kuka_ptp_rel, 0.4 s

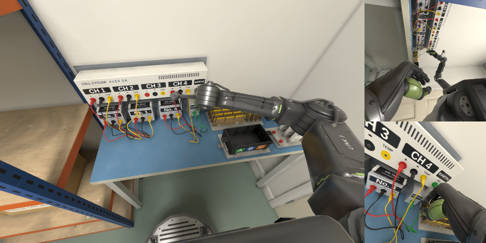R joints 74 39 -80 110 30 -87 82, 549 -150 184, 20 -4 -98, 95 -21 21, 0, tips 15 37 124, 16 56 126, 6 48 79, -10 40 67, -22 39 60. L joints -45 13 12 76 145 -104 -17, 69 213 47, -6 -74 66, -96 22 15, 10, tips 15 -34 125, 21 -59 126, 4 -59 126, -13 -60 122, -28 -62 109. Torso joints 444. Base. Head -9 49. Camera 93 -10 611, 66 -10 -75, -15 -99 0

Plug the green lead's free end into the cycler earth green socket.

R: PTP_REL {A1 1.74, A2 5.65, A3 2.82, A4 6.27, A5 6.39, A6 -2.71, A7 -3.15}
R: GRIP(1.1)
R: SET_middle({middle_x 0.2, middle_y -3.6, middle_z -2.6})
L: PTP_REL {A1 -0.15, A2 -0.02, A3 0.03, A4 -0.14, A5 0.00, A6 -0.36, A7 -0.28}
L: GRIP(9.8)
SET_base({forward 0.4, left 0.0, turn_left -0.02})
